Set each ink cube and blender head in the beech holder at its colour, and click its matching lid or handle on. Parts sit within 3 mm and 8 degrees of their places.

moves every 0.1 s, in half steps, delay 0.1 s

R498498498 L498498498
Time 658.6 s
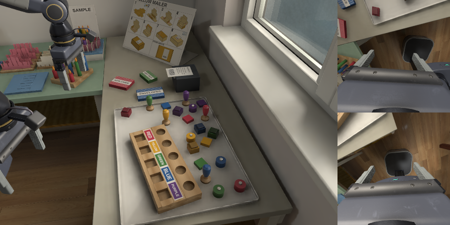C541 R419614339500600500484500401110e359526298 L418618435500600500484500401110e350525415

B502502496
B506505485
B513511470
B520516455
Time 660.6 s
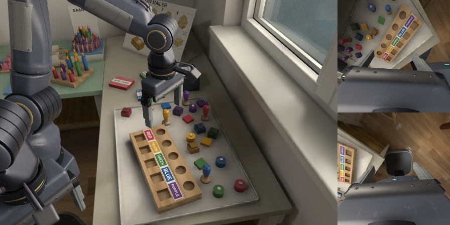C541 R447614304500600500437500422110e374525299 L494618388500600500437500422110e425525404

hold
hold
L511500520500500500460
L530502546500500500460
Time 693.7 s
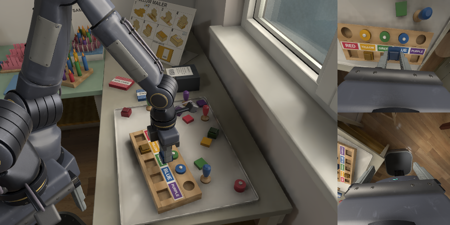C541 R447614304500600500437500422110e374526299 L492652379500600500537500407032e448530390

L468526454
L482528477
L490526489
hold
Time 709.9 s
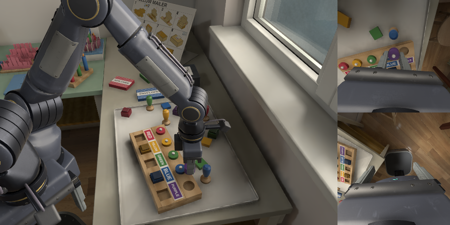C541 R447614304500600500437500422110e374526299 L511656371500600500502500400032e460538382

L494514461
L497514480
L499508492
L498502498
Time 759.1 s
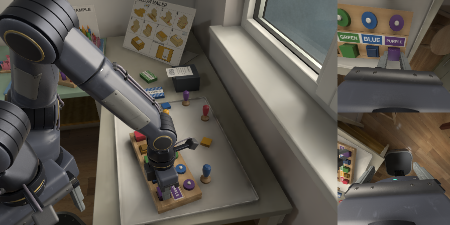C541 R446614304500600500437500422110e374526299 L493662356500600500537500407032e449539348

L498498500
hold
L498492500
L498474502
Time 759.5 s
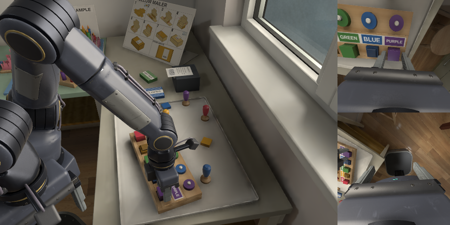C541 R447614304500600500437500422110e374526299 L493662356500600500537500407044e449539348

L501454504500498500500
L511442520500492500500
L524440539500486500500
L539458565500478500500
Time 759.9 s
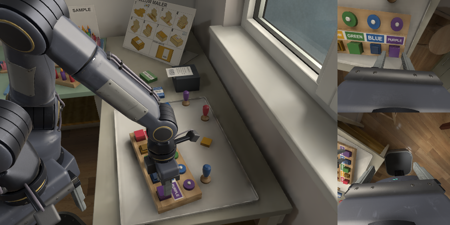C541 R447614304500600500437500422110e374526299 L494654358500600500539500408044e444535350

L547480580500470500500
L555494590500466500500e551522516
L557498588500466500500
L555500590502468500500
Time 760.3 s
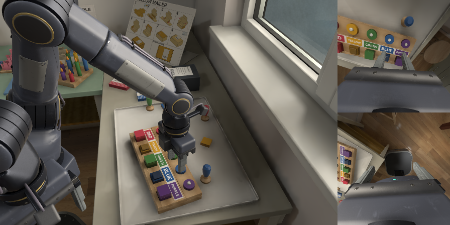C541 R447614304500600500437500422110e374526299 L503649373500600500556500417044e449536355

L555500590502468500500
L555500590500466500500
L555500588500466498500
L553502589500468498500
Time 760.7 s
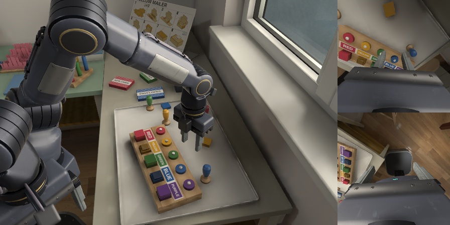C541 R447614304500600500437500422110e374526299 L515649391499600500574501432044e461542360

L550504583500470498500
L544510574500472500500e553550526
L535516557502478500500
L522520537502486500500
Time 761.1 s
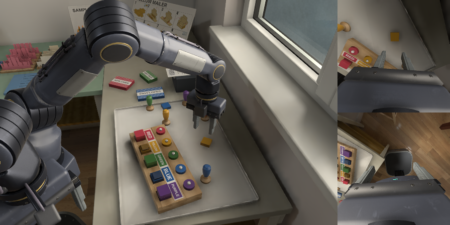C541 R447614304500600500437500422110e374526299 L525650408500600500586500450044e472551368

L511520518500492498500
L501512506
hold
hold
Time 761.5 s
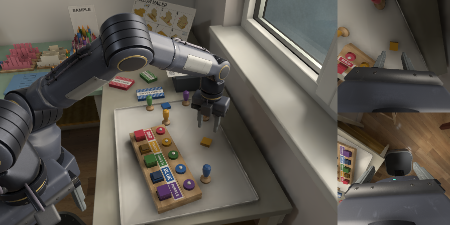C541 R447614304500600500437500422110e374525299 L529654414500600500590500456044e477556370

hold
L500516498
L500534498
L498552498
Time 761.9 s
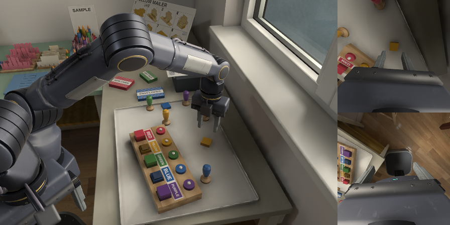C541 R447614304500600500437500422110e374525299 L529655414500600500590500456044e477557370

L498556498
L498554498500498500500
L498542500
L498530500
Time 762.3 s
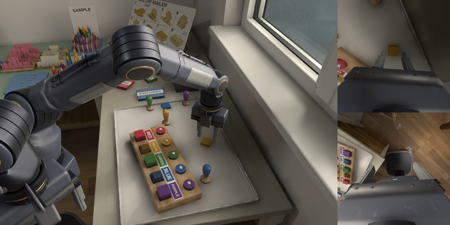C541 R447614304500600500437500422110e374526299 L529667413500600500590500457044e481563371

L498518500500500498477
L498510498
hold
L498500500
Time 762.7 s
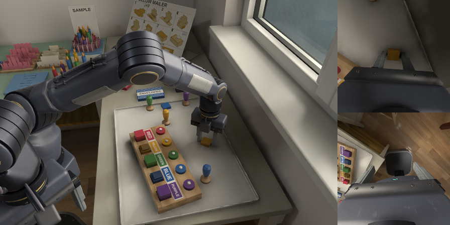C541 R447614304500600500437500422110e374525299 L529672413500600500590500457044e483565371

hold
hold
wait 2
L492478499502504500500
L481456495502508500500
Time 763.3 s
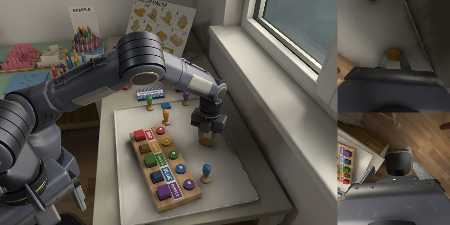C541 R447614304500600500437500422110e374525299 L529672413500600500590500457032e483566371

L453444487500518500500e463444486
L428448481500526500500
L411458478500534500500
L407470476500536502500
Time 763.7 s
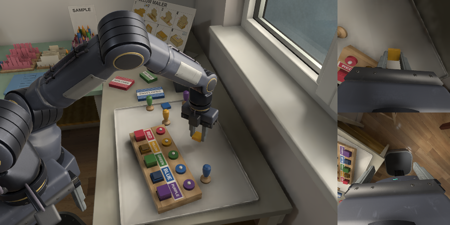C541 R447614304500600500437500422110e374526299 L519662411501600500583499445032e476555369

L403478475500538502500
L405484475500538502500
L407488476500536500500
L407492474500536500500
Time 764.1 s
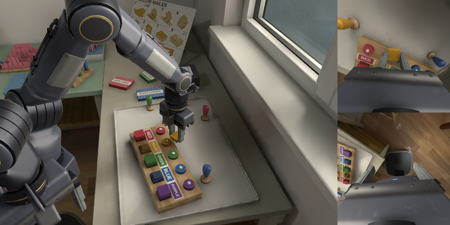C541 R447614304500600500437500422110e374526299 L500658406500600500565500424032e463541371

L409494476500534500500
L418496479500532502500
L432496482500526502500
L447498486500520502500e471484509
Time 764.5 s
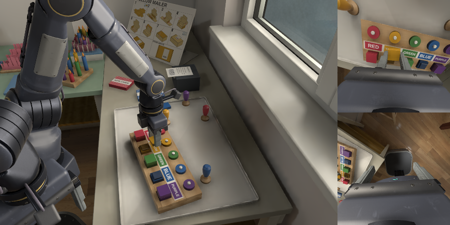C541 R447614304500600500437500422110e374526299 L482657401500600500546500411032e451532376

L462502492500514500500e485492505
L475504494500510500500
L488504498
L494500499
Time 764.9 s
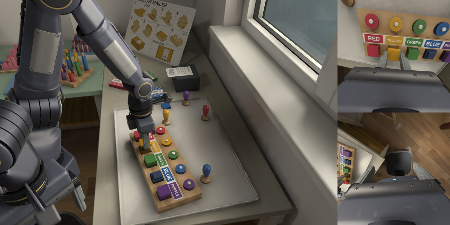C541 R447614304500600500437500422110e374526299 L476658399500600500537500407032e447529378

hold
hold
L498504500
L498510500
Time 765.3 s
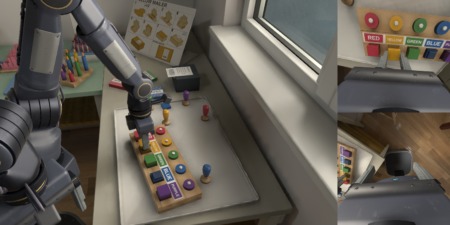C541 R447614304500600500437500422110e374526299 L476658399500600500537500407032e447529378

L498514500
L496514501
L496514501
L498512498
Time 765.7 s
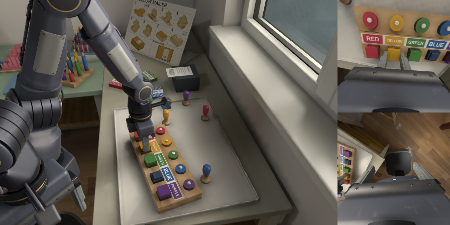C541 R447614304500600500437500422110e374526299 L475661399500600500537500407032e450531379

L498512498
L498516498
L498520500500502500500
L498526500
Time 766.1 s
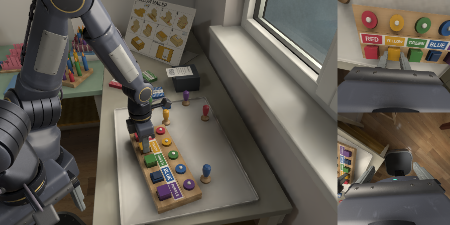C541 R446614304500600500437500422110e374525299 L475662399500600500537500407032e451532379

hold
hold
hold
hold
L498512498
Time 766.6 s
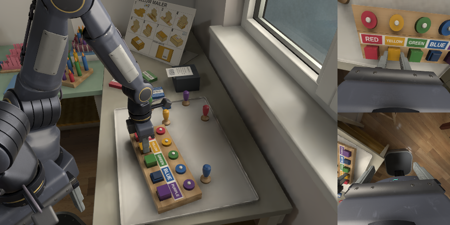C541 R446614304500600500437500422110e375526299 L475662399500600500536500407032e452532380

L498502498500500500512
L498500500
L498500500500500500500
hold
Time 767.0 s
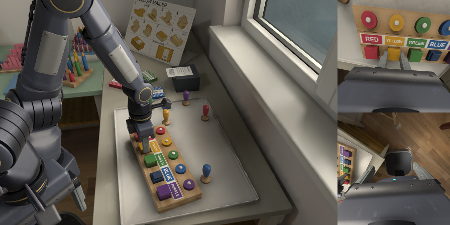C541 R447614304500600500437500422110e374526299 L475662399500600500536500407038e451532380

hold
hold
L498494498
L498472498
L498448502500502500500
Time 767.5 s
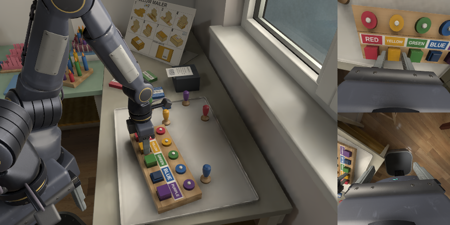C541 R447614304500600500437500422110e374526299 L475662399500600500536500407044e451532379

L503428518500512500500
L508428537500524500500
L511446553500534500500
L511472559502538500500
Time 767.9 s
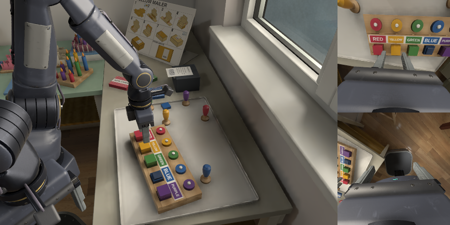C541 R447614304500600500437500422110e374526299 L476650403500600500528500404044e438526382

L512490563502538500500
L514496563500540500500
L512498563500540500500
L512498563500540500500
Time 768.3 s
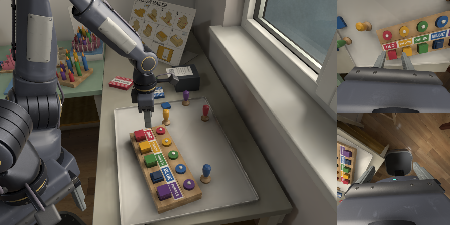C541 R447614304500600500437500422110e374526299 L479646415500600500502500400044e437526391

L514498561500540500500
L514500561500540500500
L512500561502538498500
L512498561502538498500
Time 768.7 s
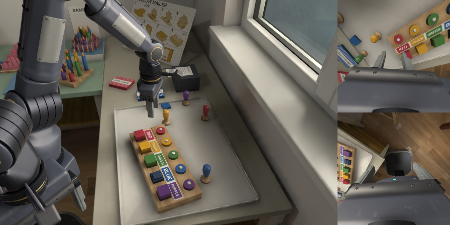C541 R447614304500600500437500422110e374526299 L483646428499600499473499404044e443529394

L512498561500540500500
L512498561500540500500
L514500561500540500500
L514500561500540498500
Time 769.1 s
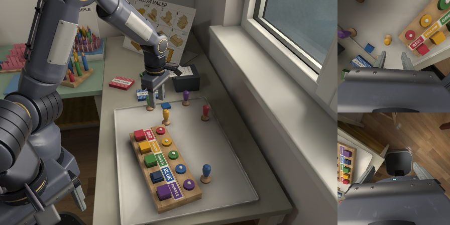C541 R447614304500600500437500422110e374526299 L485646440500600500448499415044e449533398

L512502561500540500500
L512504561502540498500
L512508561502540498500
L512512561500538500500
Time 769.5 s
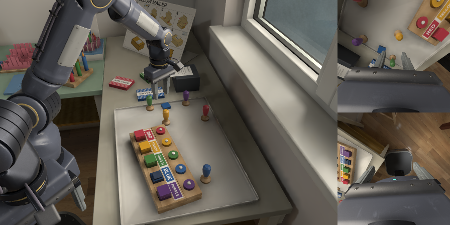C541 R447614304500600500437500422110e374526299 L488647453500600500426500433044e455538403

L511518553500534500500e533538527
L509522545500530500500
L505526530502520498500
L503524516502510498500
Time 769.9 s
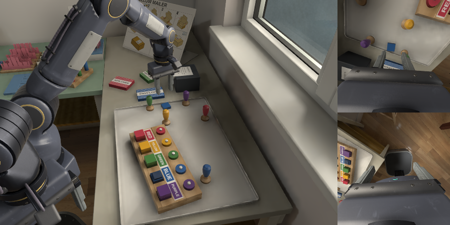C541 R447614304500600500437500422110e374526299 L491651464500600499412499453044e461545409

L499516504
hold
L496498499500500500500
hold
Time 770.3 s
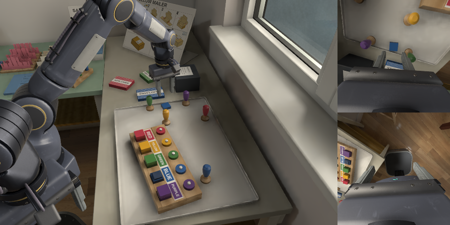C541 R447614304500600500437500422110e374526299 L492654466500600500410500457044e463547411

L498500500
L498516500
L498534500
L498552500
L498558500
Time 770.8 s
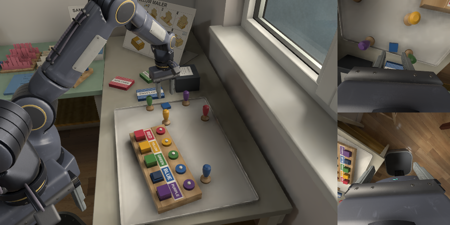C541 R447614304500600500437500422110e374526299 L492658466500600500410500457044e464549412

L496554501
L498544498
L498530500
L498520500500500500477
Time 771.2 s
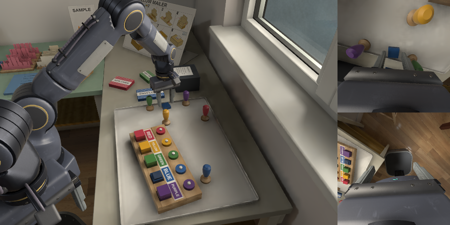C541 R447614304500600500437500422110e374526299 L492669466500600500410500457044e468555415

L498510500
hold
hold
hold
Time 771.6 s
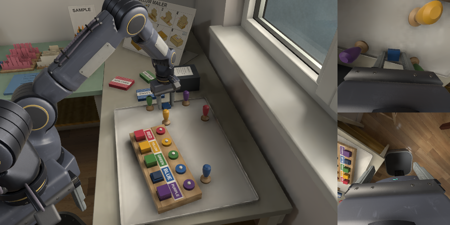C541 R447614304500600500437500422110e374526299 L492672466500600500410500457043e469557416

hold
hold
hold
L498474498
L497450494
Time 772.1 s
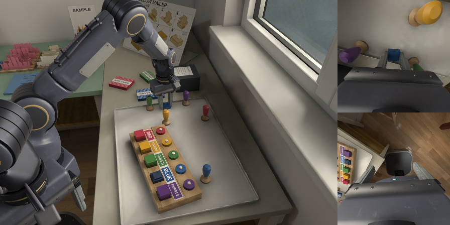C541 R447614304500600500437500422110e374526299 L492672466500600500410500457032e469557416

L496426476e476450465
L496416452500502500500
L495424428
L492438412500502500500
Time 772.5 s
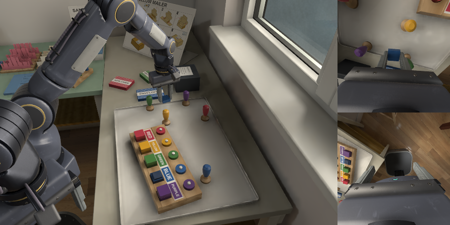C541 R447614304500600500437500422110e374526299 L491657460500600500409500458032e464548410

L492458402
L493468396
L493476392498502500500
L491480392
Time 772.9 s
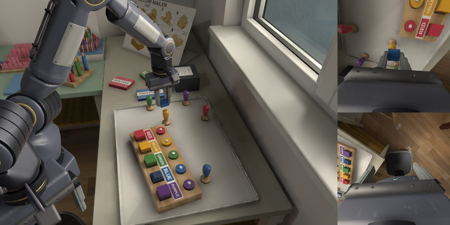C541 R447614304500600500437500422110e374526299 L490649440500600500409500459032e453535401

L492484390500502500500
L491488390500502500500
L492492390
L492494390498502500500
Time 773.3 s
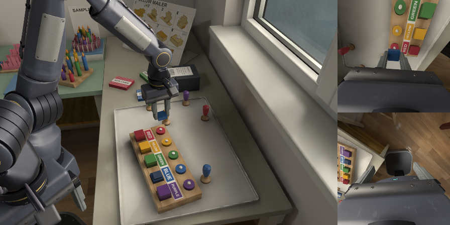C541 R447614304500600500437500422110e374526299 L489646417500600500408500460032e442529397

L493498392
L491500390500502500500e494494475
L490504388500502500500e503496465
L493508392500502500500
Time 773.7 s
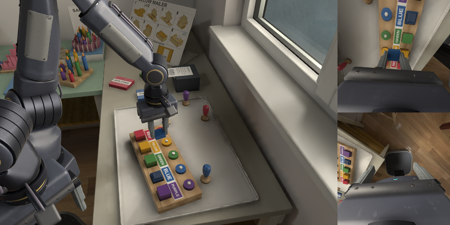C541 R447614304500600500437500422110e374526299 L488646395500600500408500462032e438527394

L492518398
L491528406498502500500
L493536432
L495542454
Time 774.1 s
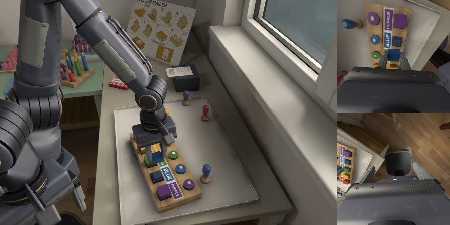C541 R447614304500600500437500422110e374526299 L487651375500600500407500463032e442527384

L497536478
L496526490
L498512498
hold
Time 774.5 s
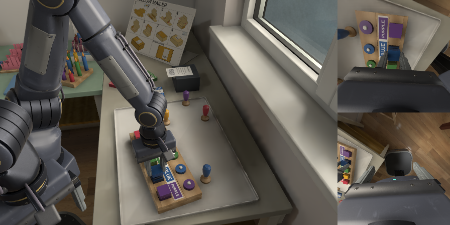C541 R447614304500600500437500422110e374526299 L487658370500600500407500463032e449530377

hold
hold
L498504502
L498510502500502500500
L498512500
